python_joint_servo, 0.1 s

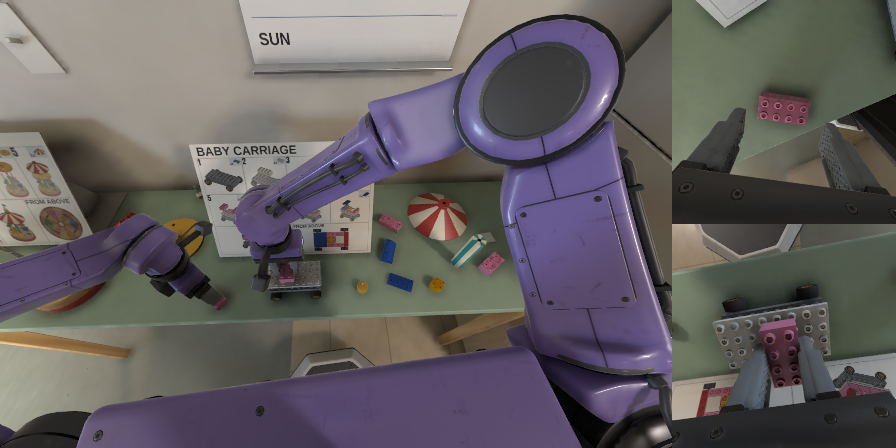R joints 133 -8 54 103 -29 -58 98, 361 76 97, 0 -1 -100, 6 100 -1, 31. L joints 139 77 30 139 61 89 -12, 342 270 76, 0 0 -100, -69 -73 -1, 76. Torso joints 695. Base. Camera 120 -8 618, 55 -7 -83, -12 -99 0
right.servo_j([2.317, -0.146, 0.934, 1.800, -0.509, -1.008, 1.707])
right.gripper.move(0.031)
left.servo_j([2.418, 1.344, 0.532, 2.435, 1.059, 1.561, -0.209])
left.gripper.move(0.076)
torso.move(0.695)
base.move(0.000, 0.000, 0.000)

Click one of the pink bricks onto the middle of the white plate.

right.servo_j([2.302, -0.165, 0.919, 1.792, -0.524, -0.978, 1.708])
right.gripper.move(0.019)
base.move(0.000, 0.000, 0.001)
